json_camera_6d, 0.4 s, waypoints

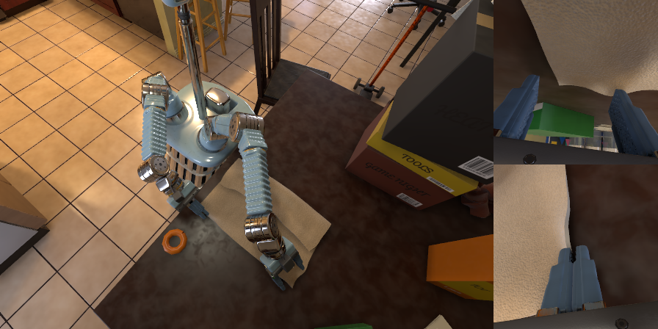R -149 169 776, 61 70 38, -62 72 -32, 4. L 133 337 692, 42 78 46, 75 -59 29, 73. Camera 795, 5 -46 -89
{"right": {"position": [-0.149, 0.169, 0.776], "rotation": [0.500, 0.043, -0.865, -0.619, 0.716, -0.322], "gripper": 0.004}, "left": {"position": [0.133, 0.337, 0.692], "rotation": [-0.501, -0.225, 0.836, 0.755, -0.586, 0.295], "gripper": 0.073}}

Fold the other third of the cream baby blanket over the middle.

{"right": {"position": [-0.149, 0.172, 0.780], "rotation": [0.507, 0.051, -0.861, -0.622, 0.712, -0.324], "gripper": 0.000}, "left": {"position": [0.129, 0.342, 0.698], "rotation": [-0.501, -0.225, 0.836, 0.755, -0.586, 0.295], "gripper": 0.073}}
